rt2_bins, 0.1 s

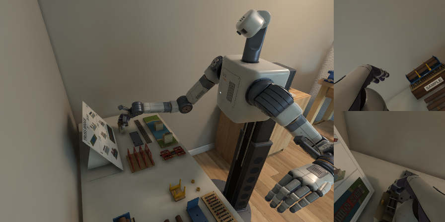R 701 -335 55, 43 11 -89, 26 -96 1, 51, tips 15 13 124, 24 79 125, 7 79 125, -10 41 57, -22 41 52. L 210 499 328, 56 14 -82, -79 -21 -58, 96, tips 15 12 123, 21 -106 124, 4 -106 125, -13 -107 122, -28 -104 102. Base. Camera 568 729 778, -16 -85 -51, -98 18 1

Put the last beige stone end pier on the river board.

0 121 124 133 126 131 139 160 128 128 128 128 128 128 128 128 128 128 128 128 128 128 128 128 128 128 128 128 128 0 128 128 128 128 128 128 128 128 128 128 128 128 128 128 128 128 128 128
